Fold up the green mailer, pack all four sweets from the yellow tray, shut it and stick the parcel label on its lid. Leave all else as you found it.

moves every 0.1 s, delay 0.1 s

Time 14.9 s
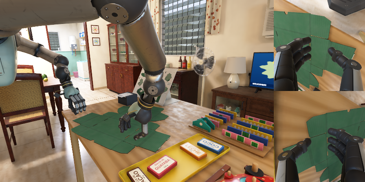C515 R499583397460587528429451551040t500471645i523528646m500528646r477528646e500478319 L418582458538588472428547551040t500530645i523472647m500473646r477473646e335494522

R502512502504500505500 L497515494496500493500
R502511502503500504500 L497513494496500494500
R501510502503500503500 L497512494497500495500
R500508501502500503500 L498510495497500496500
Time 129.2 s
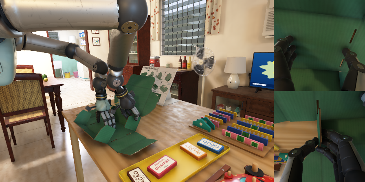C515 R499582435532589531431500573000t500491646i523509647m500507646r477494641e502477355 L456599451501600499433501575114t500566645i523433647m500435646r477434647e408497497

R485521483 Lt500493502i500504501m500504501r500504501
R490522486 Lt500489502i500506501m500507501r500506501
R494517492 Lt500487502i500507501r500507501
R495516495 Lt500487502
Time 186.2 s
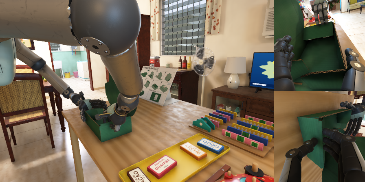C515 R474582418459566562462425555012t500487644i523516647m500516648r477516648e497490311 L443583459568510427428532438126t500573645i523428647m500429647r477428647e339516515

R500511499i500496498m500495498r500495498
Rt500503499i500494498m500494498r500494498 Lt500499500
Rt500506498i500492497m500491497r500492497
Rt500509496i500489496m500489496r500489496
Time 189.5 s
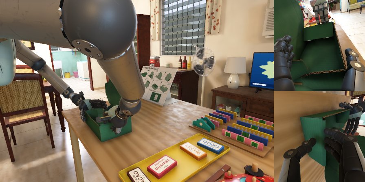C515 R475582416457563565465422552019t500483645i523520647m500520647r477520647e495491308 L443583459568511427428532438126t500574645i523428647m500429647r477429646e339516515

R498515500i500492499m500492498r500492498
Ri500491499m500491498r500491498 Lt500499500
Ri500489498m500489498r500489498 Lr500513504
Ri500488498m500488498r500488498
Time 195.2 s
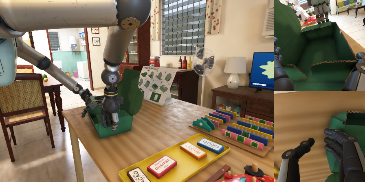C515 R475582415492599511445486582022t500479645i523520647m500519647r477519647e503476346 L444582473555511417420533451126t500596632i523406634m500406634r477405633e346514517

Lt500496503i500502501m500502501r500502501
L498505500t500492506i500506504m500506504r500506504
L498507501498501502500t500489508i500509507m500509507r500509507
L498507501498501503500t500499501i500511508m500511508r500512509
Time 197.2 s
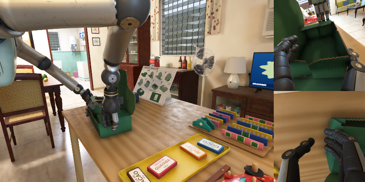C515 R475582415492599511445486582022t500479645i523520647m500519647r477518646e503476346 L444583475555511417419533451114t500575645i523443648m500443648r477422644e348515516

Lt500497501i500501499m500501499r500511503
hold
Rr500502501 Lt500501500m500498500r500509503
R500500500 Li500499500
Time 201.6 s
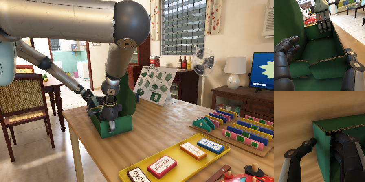C515 R469591425483593532457464583018t500485645i523521647m500521647r477521647e502487340 L445583475554511417419533451109t500572646i523446647m500446647r477427645e349514516

R501499499506500503500
R501499500505500503500t500505500i500499500 Lt500501500i500499500
Rt500504498i500496499m500496499r500497499
R500499500502500501500t500512494i500491497m500492497r500492498
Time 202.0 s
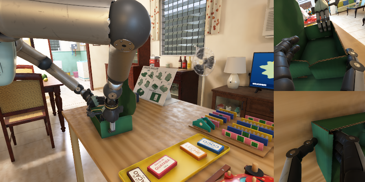C515 R470591425480590538458457580016t500488645i523522647m500522647r477522647e502488335 L445583475554511417419533451112t500575645i523445647m500445647r477427644e349514516

Rt500520489i500487495m500487495r500488496 L498509501t500498501
Rt500521489i500488496m500488496r500489497 Lt500497501
Ri500490497r500491497 Lr500508503
Rr500492498
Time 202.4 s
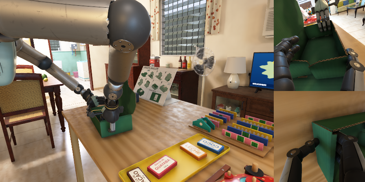C515 R470591424480590539459456580006t500492643i523516645m500516645r477516645e502488334 L445583475554511417419533451111t500574645i523445647m500445647r477427644e349514516

Rm500491498
L498508500r500508503
Ri500491497 L497502500t500499500i500496500m500496500r500506503
L496496499t500500499i500488501m500490501r500503503
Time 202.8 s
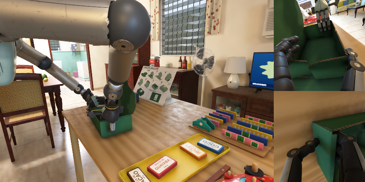C515 R470591424480590539459456580006t500492643i523515645m500515646r477516645e502488334 L445583475555511417419532451111t500573646i523444647m500444647r477426644e349514517

L494490499t500501499i500484500m500485500r500501502
L493485498m500490500
L495478498i500493499m500492499
Rt500518491i500491497m500491497r500491497 L498475496
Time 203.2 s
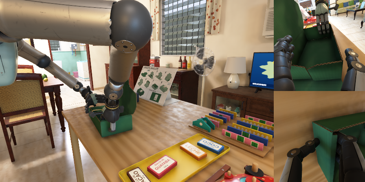C515 R470591425480590539459456580005t500493643i523515645m500515646r477516645e502488334 L443577475554511417418527450126t500574645i523428647m500430647r477427646e344510518

L499483497
hold
L500499499
hold
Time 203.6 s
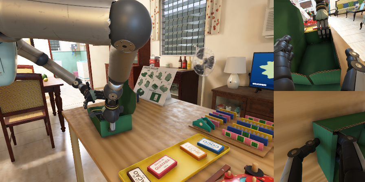C515 R470591425480590539459456580005t500493643i523516645m500516646r477516645e502488334 L443573474554511417417526450126t500574645i523427647m500427647r477427646e342508519

L500499498502501499500t500497500i500501500m500501500r500502500
L505495494510503496500t500493500i500505500m500505500r500506500
L510491489519505494500t500490500i500508500m500508500r500509500
L512490486524506493500t500489500i500510500m500510500r500510500e513471509
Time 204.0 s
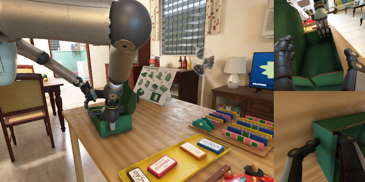C515 R470591425480590539459456580005t500493643i523516646m500516646r477516645e502488334 L445571472552520417417537458118t500568645i523432647m500432647r477433647e345503521

L511491486524506493500t500490500i500511500m500511500r500511500e514472508
L511491486524507492500t500493500i500511500m500511500r500511500
L511491486524507492500t500494500i500511500m500511500r500511500
L513492485523507493500t500495500i500511500m500511500r500511500
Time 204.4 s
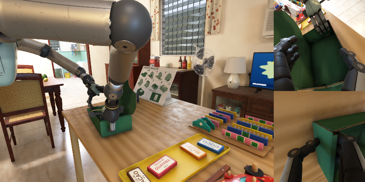C515 R470591425480590539459456580005t500493643i523516646m500516646r477516646e502488334 L450568466548543423421558483095t500559645i523445647m500445647r477446647e349492523

L514493485523509494500t500494500i500511500m500511500r500512500
L516496484522511494500t500493500i500511500m500511500r500512500
L519497484522512494500t500492500i500511500m500511500r500512500
L522499483521514495500t500491500i500511500m500511500r500512500
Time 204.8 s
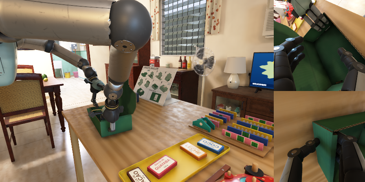C515 R470591425480590539459456580005t500493643i523516646m500516646r477516646e502488334 L457567460542562434427567516076t500552645i523458647m500458647r477460647e360484523

L523501482520515496500t500490500i500512500m500512500r500512500e549479490
L523502482520516497500t500490500i500512500m500512500r500512500e552480487
L523501483521516497500t500490500i500512500m500512500r500511500e551479483
Ri500490497m500490496 L523502482520515497500t500490500i500506500m500506500r500505500
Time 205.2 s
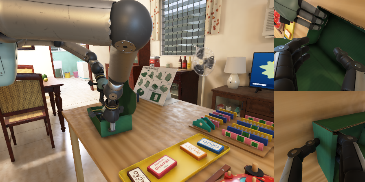C515 R470591425480590539459456580005t500493643i523516646m500516646r477516646e502488334 L467568453532578446439560552053t500542645i523471647m500472647r477473647e381476518

L522502482519515497500t500489500i500506500m500505500r500504500
L520504483517514497500t500488500
L519506485515512497500t500488500
L516509486512509498500t500494499i500504499m500504499r500504500
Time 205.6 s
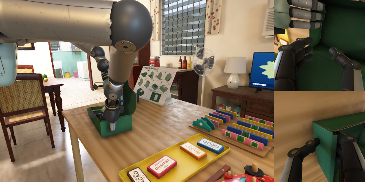C515 R470591425480590539459456580005t500493643i523516646m500516646r477516646e502488334 L476571446526588462456546577036t500530645i523477647m500476647r477477647e400470507

L513511487508506498500t500499500i500500499m500501500r500501500
L509513489504502499500t500497500r500499500
R499499500 L506513491t500497500m500499500r500498500
L503508495r500499500e508505493
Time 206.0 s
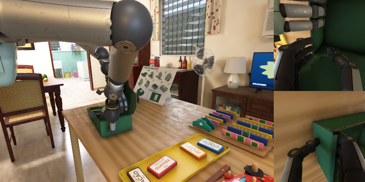C515 R470591425480590539459456580005t500493643i523516646m500516646r477516646e502488334 L481577441526591467460541582031t500526645i523477646m500477647r477477647e408472500

hold
hold
hold
hold
hold
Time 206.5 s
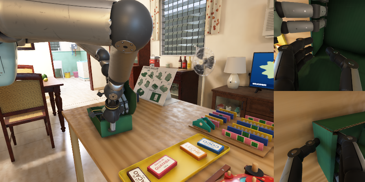C515 R470591425480590539459456580005t500493643i523516646m500516646r477516646e502488334 L482577441526591467460541582030t500525645i523477646m500477647r477477647e408472499

L498499501
hold
hold
hold
L500500498499500501500
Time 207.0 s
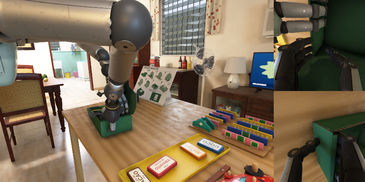C515 R470591425480590539459456580005t500493643i523516646m500516646r477516646e502488334 L482577441526591467460541582030t500525645i523477646m500477647r477477647e408472500

L501502497498500503500
L500504497
L499506499
R499499500498500499500 L498506500
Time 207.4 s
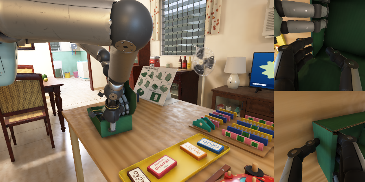C515 R470591425479590539459456580005t500493643i523516646m500516646r477516646e502488334 L482579440523591465459541581030t500525645i523477646m500477647r477477647e410474498

R498499501496500498500 L499505500
R498499502495500496500 L499506501i500501501
R498499502493500496500m500489496r500489496 L499507501
R498499502492500496500 L498508501i500502501
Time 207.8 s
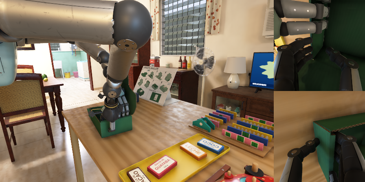C515 R470592425484594531457465583004t500493643i523515646m500515646r477515645e503487341 L482581440524591465459542581031t500525645i523475647m500476646r477477647e410475498

R499499502493500496500 L498509502
R499499501495500497500 L498508502i500504500m500502500
Li500505500
R500499500
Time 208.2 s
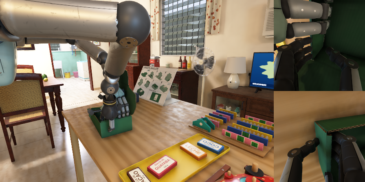C515 R470592425487596524456473585004t500492644i523514646m500514645r477514645e502486348 L482581439524590464460543581032t500525645i523474647m500475646r477476646e410476498

Li500506500m500503500
L498507502502500501500
Li500507500m500504500
L497504502r500501500
L497498502i500508499
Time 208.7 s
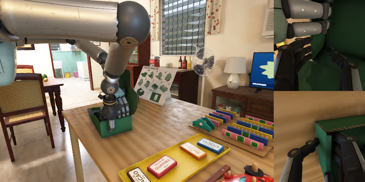C515 R470592425487596524456473585004t500493644i523514646m500514645r477514645e502486348 L482581439524590464460543581031t500525645i523475647m500476647r477476647e410476498

L497495502m500504500r500502500
L497493503i500508498m500504500r500501500
L497494503
L498498502m500499500
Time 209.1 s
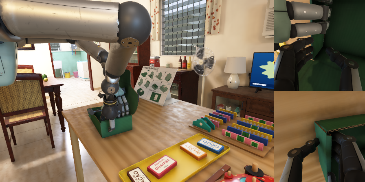C515 R470592426487596524456473585004t500493644i523514646m500514645r477515645e503485347 L482579441523591465459541581028t500525645i523480646m500479647r477478647e409474499

L498502501i500498500m500498500
L499504500i500495501
L499505500
L499506500m500499500
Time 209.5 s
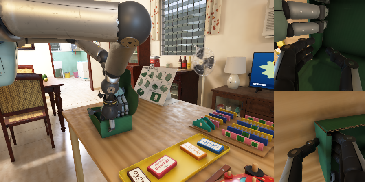C515 R470591425487596524456473585004t500493644i523514646m500514645r477515645e503485347 L482580441523591466459541582029t500525645i523480646m500479647r477478647e409475499

L498507501m500498500
Rm500491497r500491497 L498508500i500497501
L499505500i500496501e503502497
L499502499
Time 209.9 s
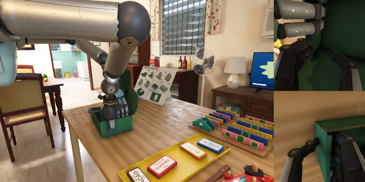C515 R470592425487596524456473586004t500492644i523515646m500514645r477514645e502485347 L481583442523591465459541581029t500525645i523479646m500478646r477478647e409476499

Li500496501
Rt500519490i500490497r500493498 Li500495501
hold
L499498499500500501500i500495501
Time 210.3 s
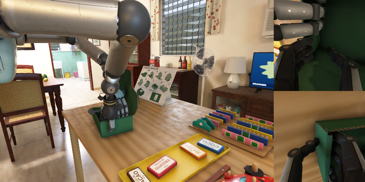C515 R470592425487596524456473586004t500492644i523515646m500514645r477513645e502485348 L481583442523591465459541582030t500525645i523479646m500477646r477478647e409476499

L499495500i500495501
L499490500499500501500i500495501
L499486500
L500487498
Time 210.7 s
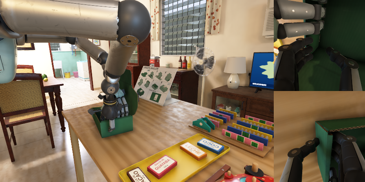C515 R470591425487596524456473586004t500493644i523515646m500514646r477514645e502485348 L481581441522591464459542581030t500525645i523475647m500477646r477478647e409474499

L502492495i500501500
L502498493i500503499
L501503495
L500505498
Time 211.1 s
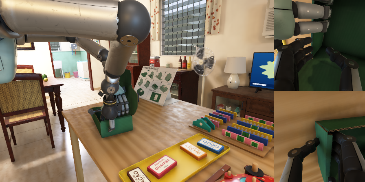C515 R470591425487596524456473586004t500493644i523515646m500515646r477514645e502485348 L482578440522591465459541581030t500525645i523475647m500477646r477478647e410474498

L499505500i500501500
L499503500
L499501500
hold
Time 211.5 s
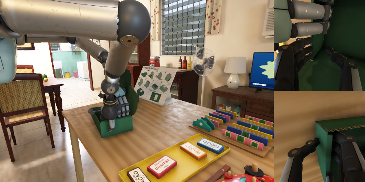C515 R470591425487596524456473586004t500493644i523515646m500515646r477514645e502485348 L482580439522591464459542581030t500525645i523476646m500477646r477477647e410475498

hold
R499500500 L499503500i500501500r500499500
L498505501
R499501500 L498507501m500500501
R499502500 L498509501
R499503500 L498510502i500502501m500501501
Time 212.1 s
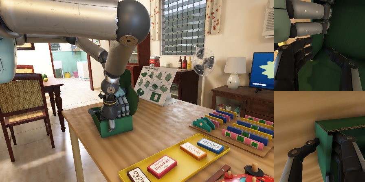C515 R470592425487596524456473586004t500493644i523515646m500515646r477514645e502485348 L483581439523590464459543581031t500525645i523476646m500476646r477477646e410476498

R499504500 L497511502
R499504500 L497512502i500503501m500503500r500501501
R499504500 L497513502i500504500
Ri500489496 Li500505500r500502501
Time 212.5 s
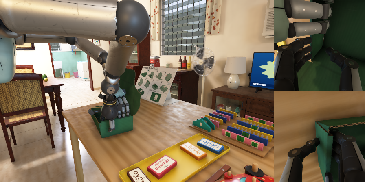C515 R470592425487596524456473586004t500493643i523515646m500515646r477514645e502485348 L483581439523590463460544581032t500525645i523474647m500475647r477475646e410477498

R499504500 Lm500505500r500503501
Li500506500r500504500
hold
Li500507500m500506500r500505500
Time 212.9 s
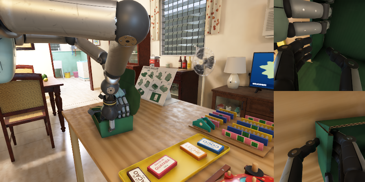C515 R470592425487596524456472586004t500493643i523515646m500515646r477514645e502485348 L483581439523590462460544580032t500525645i523475647m500475647r477475647e410477498

L497510502t500502500i500505500m500504500r500503500
L497504502t500505500i500501500m500500499r500499499
L496496503t500509500i500496500m500495499r500494499
L495488503t500511500i500491500m500490499r500489499e500486500
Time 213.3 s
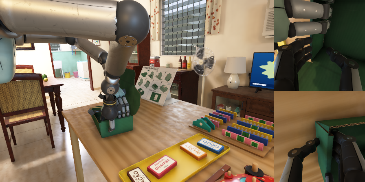C515 R470592425487596524456472585004t500494643i523516646m500515646r477514645e502485348 L482581440522590463459543581035t500527645i523474647m500475647r477474647e410476498

L493481505t500512500i500486500m500486500r500486500
L487479516501501498500t500513500i500485500m500486500r500487500
L480481528500502496500t500513500i500486500m500487500r500488500
L476484532496500497500t500513500i500488500m500488500r500488500
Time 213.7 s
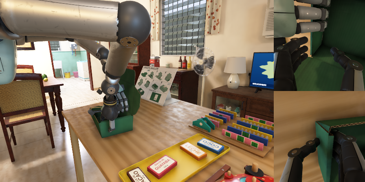C515 R470592425487596524456472585004t500494643i523516646m500515646r477514646e502485348 L478574445523591465460542582061t500540645i523460647m500461646r477460647e402469505

L476486529493497499500t500513499i500488499m500488500r500488500
L477489525490494501500t500513499i500488499m500488500r500488500e464501522
Rt500516491i500488495 L479491521488491502500t500513500i500488500m500488500r500488500e465505519
L479494518485488503500t500512500i500488500m500488500r500488500e464511517
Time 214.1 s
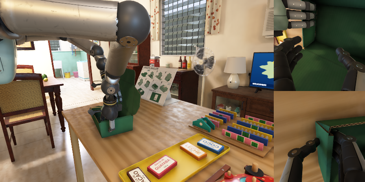C515 R470592425487596524456473586004t500494643i523516646m500515646r477514646e502485348 L469568457527586456456552573089t500554645i523446647m500447647r477447647e386469515

L479496516482486504500t500512500i500489500m500488500r500488500e462514517
L479497515482485505500t500513500i500490500m500488500r500490500
L479497514482486505500t500511501i500489500m500488500r500489500
L480496514481485505500t500511499i500489498m500489498r500489498
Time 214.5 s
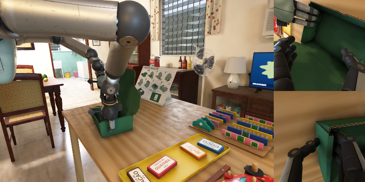C515 R470592425487596524456473586004t500494643i523516646m500515646r477514646e502485348 L460566463532575442439563547119t500568645i523433647m500431647r477432647e369476522

L480498513481486505500t500510497i500488496m500490496r500488496
L481499513481486505500t500510495i500490495m500491495r500490495
L483500513481487506500t500510495
L485503511480489506500t500507496
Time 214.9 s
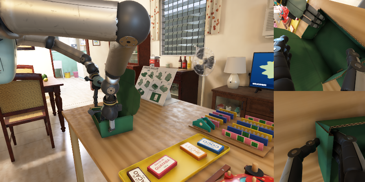C515 R470592425487596524456473586004t500494643i523516646m500515646r477514646e502485348 L453564469540560431427566514126t500579643i523419643m500419643r477419643e354483524

L488506509479490506500r500499499
L490509508478492507500
L492510508478493507500
L493511506478494506500
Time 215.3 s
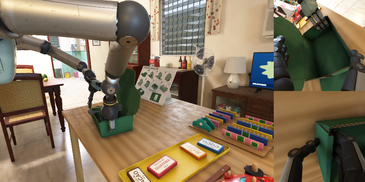C515 R470592425487596524456473586004t500494643i523516646m500515646r477514646e502485348 L448567474545541421420557484126t500584640i523417642m500417641r477417642e348492523

L493512506478494506500
L494512505480494506500
L495512504482495505500
Rt500516492r500491496 L498513502486496504500
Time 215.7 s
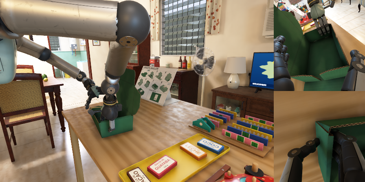C515 R470592425487596524456473586004t500494643i523516646m500515646r477514646e502485348 L446571476549520415417541461126t500585639i523417642m500417641r477417642e347504520

L500513501489497503500
L503515500494498502500
L505515498498499501500
L504508498
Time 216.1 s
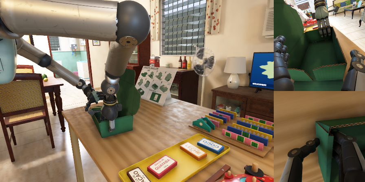C515 R470592425487596524456473586004t500494643i523516646m500515646r477514645e502485348 L446577477552511415417531454126t500585639i523417642m500417641r477417642e350512517

L501503498
hold
hold
hold
hold
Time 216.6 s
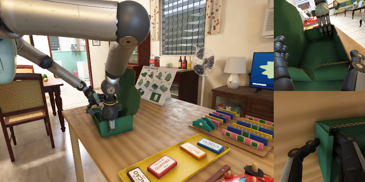C515 R470592425487596524456473586004t500494643i523516646m500515646r477514645e502485348 L447579477552511415417531453126t500585639i523417642m500417641r477417642e350512516

hold
L501499499
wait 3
L499505499500499500500
L499509499
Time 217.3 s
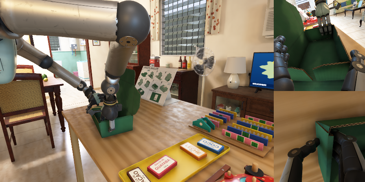C515 R470592425487596524456473586004t500494643i523516646m500515646r477514645e502485348 L447579477552511415417531453126t500585639i523417642m500417641r477417642e350513516

L499510498
L500508498
hold
L498504500
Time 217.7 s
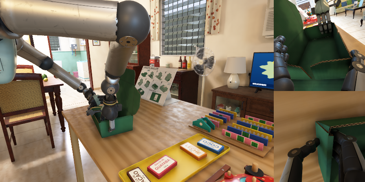C515 R470592425487596524456473586004t500494643i523516646m500515646r477514645e502485348 L447582476553510416418533453126t500585639i523417642m500417641r477416641e351515515

Lr500502501
L499503500r500503501
hold
Lt500499501i500503502m500503502r500504502
L498504500t500495503i500506504m500507504r500506504
